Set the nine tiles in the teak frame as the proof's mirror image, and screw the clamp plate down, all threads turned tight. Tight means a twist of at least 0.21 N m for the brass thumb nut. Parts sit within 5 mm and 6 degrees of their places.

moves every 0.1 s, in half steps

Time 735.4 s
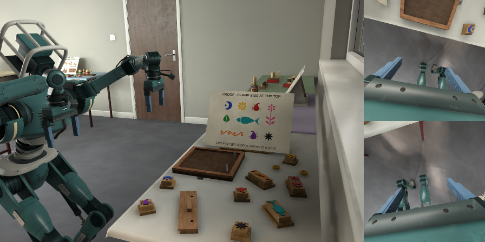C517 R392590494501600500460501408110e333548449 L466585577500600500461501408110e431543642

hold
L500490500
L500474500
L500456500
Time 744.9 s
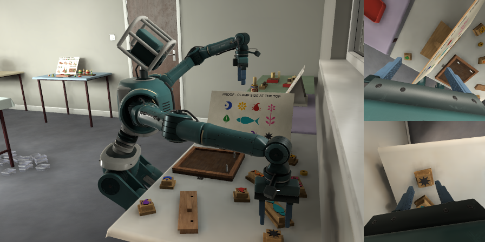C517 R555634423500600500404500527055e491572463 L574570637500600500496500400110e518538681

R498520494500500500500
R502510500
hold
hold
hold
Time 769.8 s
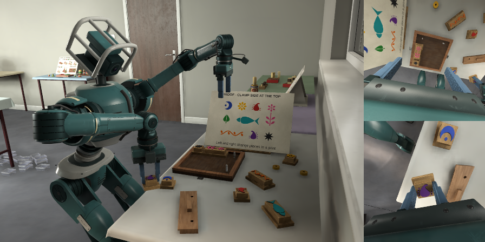C517 R467626484500600499597500526039e413557435 L542570564500600500461500408110e505538625

R516492544
R508498520
hold
hold
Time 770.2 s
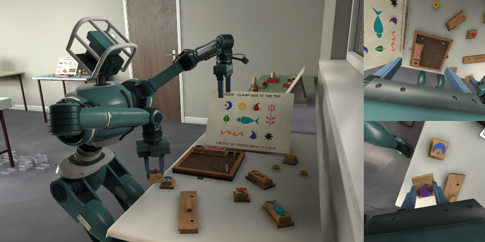C517 R469625490500600500597500526039e419555437 L542570564500600500461500408110e505538625

hold
B501501504
B503501514
B506502528
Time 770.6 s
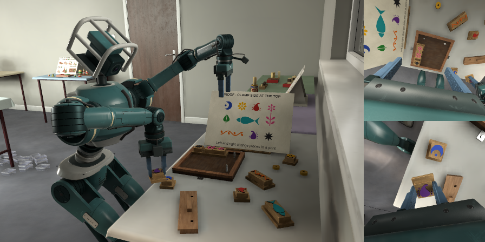C517 R472625491500600500596500529039e422555437 L543570568500600500464501407110e505538627

B509503542
B511505553
B512505562
B513506569
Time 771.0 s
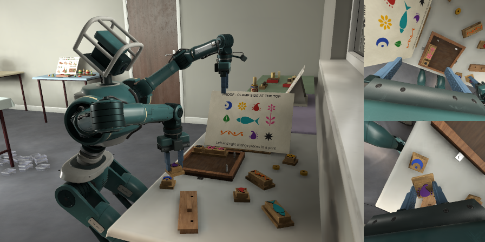C517 R489625504500600500590500545039e446555441 L546570592500600500480500402110e499538641

B514506572
B515506571
B514506568
B512505561
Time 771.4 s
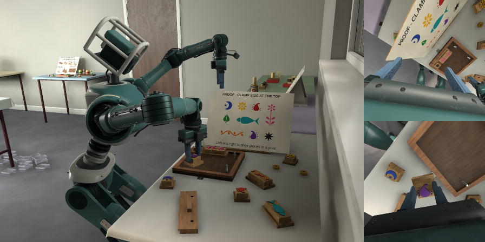C517 R507625523500600500578501563039e479555453 L544570621500600500502500400110e487538660

B510504552
B508503540
B505502527
B502501512
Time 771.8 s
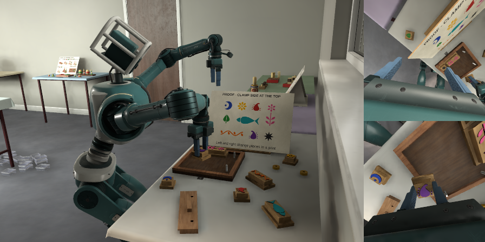C517 R514625535500600500571501571039e496555463 L540570636500600500513500401110e478538670

hold
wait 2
R500500500
hold
hold
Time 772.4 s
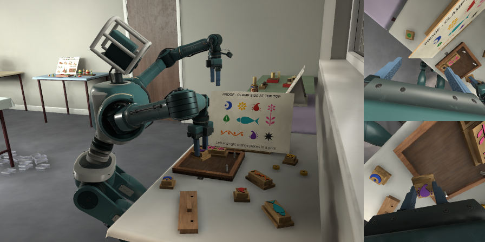C517 R514625534500600500571500571039e496555464 L540570636500600500512500401110e477538670

R498500516500484500500
R496500530500466500500
R496502534500442500500
R494502530502420500500
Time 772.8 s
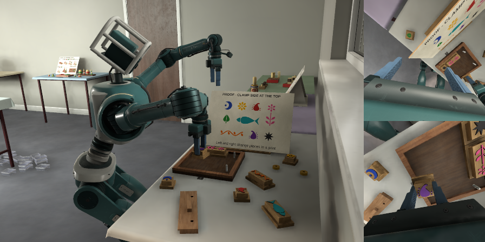C517 R513625539500600499551501586039e500555468 L540570636500600500512500401110e477538670

R496500528502412500500e516500524
R496500526500410500500
R496500526500410500500
R496502524502410500500
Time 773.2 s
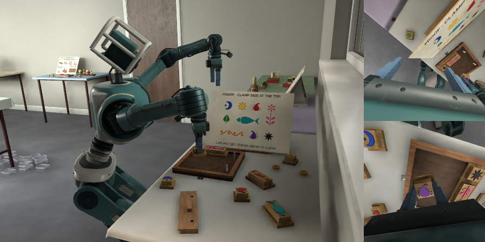C517 R512625545500600500485500599039e504556473 L540570636500600500512500401110e477538670

R498502524502410500500
R498500524500410500500e514502524
R496500524500410500500e514502526
R496500524500410500500e514506524
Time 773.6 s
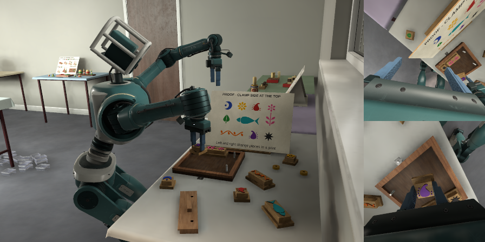C517 R511626551501600500425501567039e507558478 L540570636500600500512500401110e477538670

R496502524500410500500e514510524
R496502526502410500500e512508522
R496500526502410502500e512508524
R496500524500410500500e512508522
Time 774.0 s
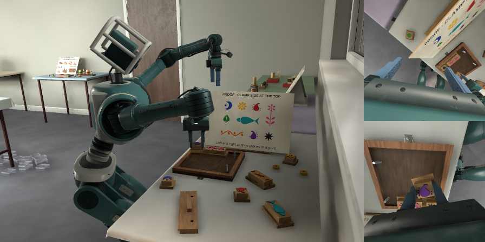C517 R511626556500600500400500504039e510559483 L540570636500600500512500401110e477538670

R496502524500410500500e512510524
R498504524500410500500e510506522
R498504524502410500500
R496506526502410500500
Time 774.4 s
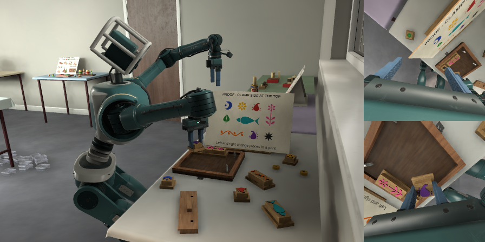C517 R510627562501600501420501440039e512561488 L540570636500600500512500401110e477538670

R494512534500416500500
R494518542500426500500
R494528538500456500500
R496534526
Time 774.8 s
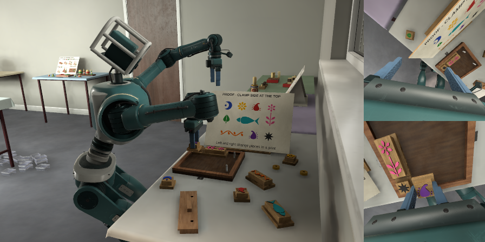C517 R509631569500600500460500408039e515565496 L540570636500600500512500401110e477538670

R498526512500498500500
R498512504
hold
R500500500
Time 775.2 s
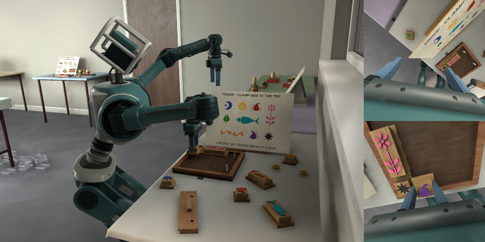C517 R508634571500600500461500408039e516567498 L540570636500600500512500401110e477538670

hold
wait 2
R504504496
R508510494
R506512496
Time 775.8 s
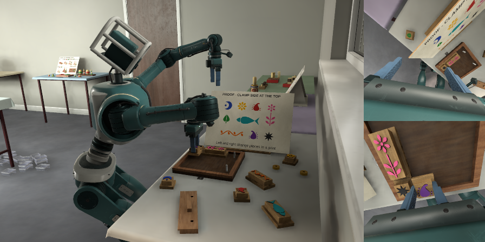C517 R510636570500600500461500408039e516568497 L540570636500600500512500401110e477538670

R502512500
R500516500
R500518502
R500516504
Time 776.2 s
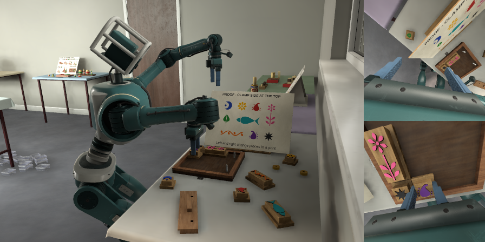C517 R510639571500600500461500408039e516570498 L540570636500600500512500401110e477538670

R498510506
R498504504
R500502502
hold
hold
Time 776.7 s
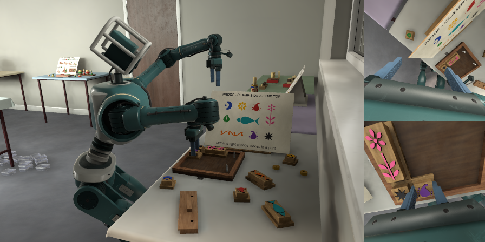C517 R509640571500600500461500408039e517571499 L540570636500600500512500401110e477538670

R500502500500500500510
R500502500500500500507
hold
hold
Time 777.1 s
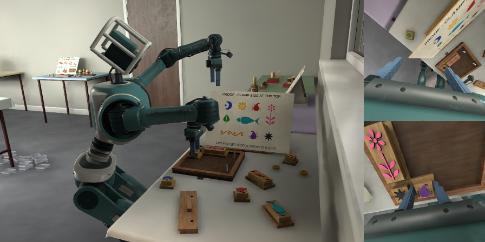C517 R509641571500600500461500408046e517571499 L540570636500600500512500401110e477538670

R500498500
R500488500e498484500
R500478500e498480498
R500468500
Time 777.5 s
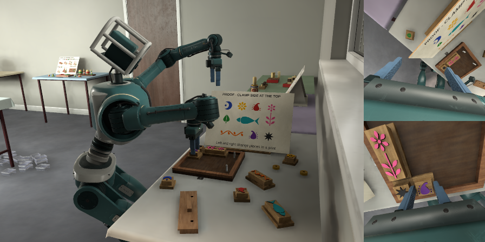C517 R509637571500600500461500408046e516568499 L540570636500600500512500401110e477538670

R504460496500502500508
R518454480
R538456462500502500500
R561470441500512500500
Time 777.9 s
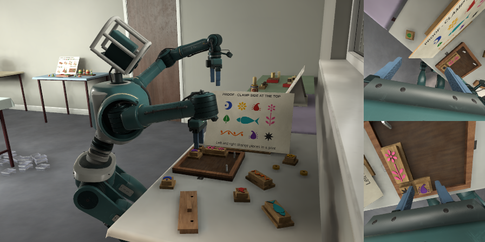C517 R515628566501600501459501409054e514564493 L540570636500600500512500401110e477538670

R577486423500522502500
R585496415500530500500
R585500415500536500500
R585500415498538500500
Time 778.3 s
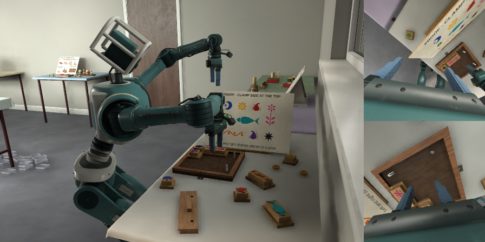C517 R533627547500600501438501422054e509566478 L540570636500600500512500401110e477538670

R585500415498538500500e478500460
R585502415500536498500
R585500415500536498500
R585502415498536500500
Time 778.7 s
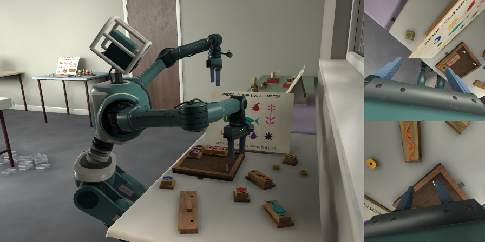C517 R552627527500600501418500442054e505567470 L540570636500600500512500401110e477538670

R585504419498534500500
R579516423498526498500
R569528431500516498500
R546538454
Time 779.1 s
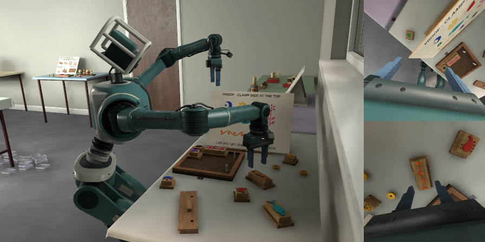C517 R568631511500600501410500457054e505570470 L540570636500600500512500401110e477538670

R524538480
R508526496
R502512502
hold
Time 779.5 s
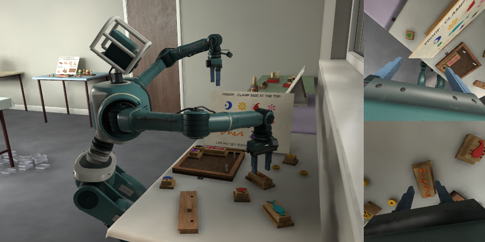C517 R569636510500600501410500457054e506573471 L540570636500600500512500401110e477538670

hold
hold
R496512500
R494524500500502500500
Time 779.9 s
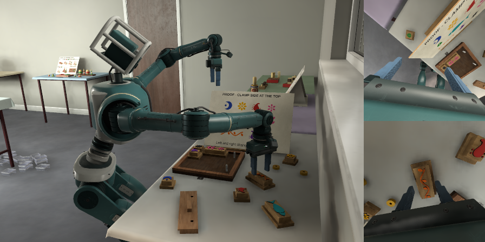C517 R569638510500600500410500457054e506573471 L540570636500600500512500401110e477538670

R496532500
R500532500
R500526500
R500516500
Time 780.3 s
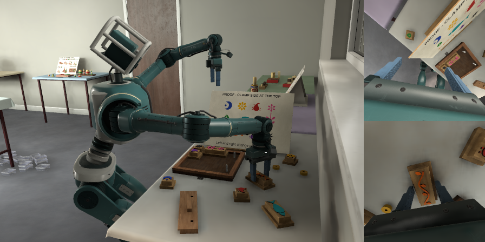C517 R569644510500600500410500457054e506576471 L540570636500600500512500401110e477538670

R500508500
hold
hold
R500500500500500500475
hold
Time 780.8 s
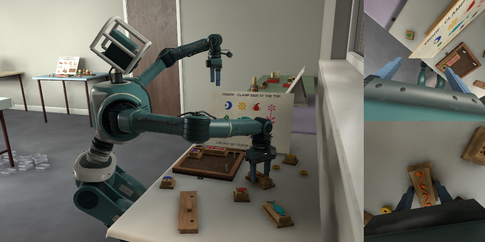C517 R569645510500600500410500457053e506577471 L540570636500600500512500401110e477538670

hold
hold
hold
hold
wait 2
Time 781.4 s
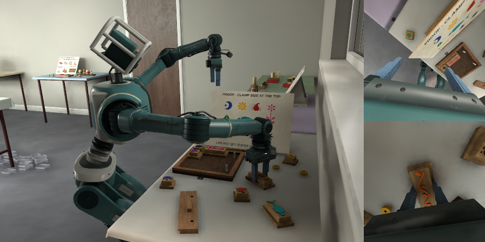C517 R569645510500600500410500457039e506577471 L540570636500600500512500401110e477538670

R500486500
R500468500e500480500
R494444504e496466496
R482428512500502500500e490464490
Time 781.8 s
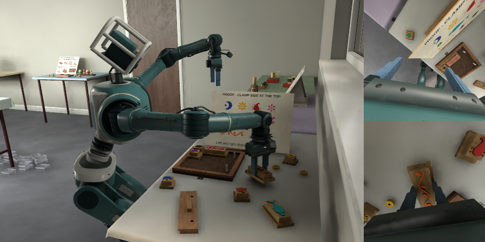C517 R568636510500600501409501457039e506573470 L540570636500600500512500401110e477538670

R452434528500514500500
R424450545498526500500
R405472555498536502500
R397490561500542502500
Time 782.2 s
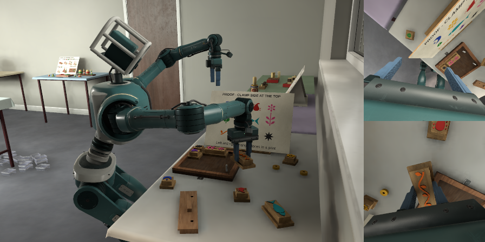C517 R550627521501600499402500478039e502567466 L540570636500600500512500401110e477538670

R397500561502544500500
R395500561502544500500
R395500563500546502500
R395500563500546502500e512484520
